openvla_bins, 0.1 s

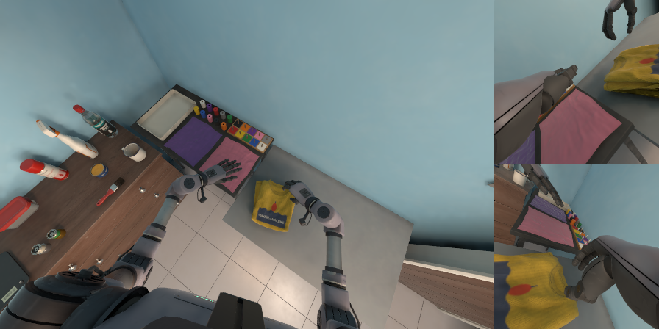R 203 142 803, -15 20 97, -47 -88 11, 42, tips 15 18 124, 23 76 125, 5 75 125, -13 75 122, -34 76 110. L -111 76 835, 23 25 94, -78 62 2, 30, tips 55 -104 74, 30 -143 97, 5 -154 102, -20 -145 98, -44 -122 85. Base. Camera 991, 0 -36 -93

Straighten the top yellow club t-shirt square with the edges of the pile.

123 126 130 125 128 122 112 128 128 128 128 128 128 128 128 128 128 128 128 128 128 128 128 128 130 128 128 131 79 128 128 128 128 128 128 128 128 128 128 128 128 128 128 128 128 128 128
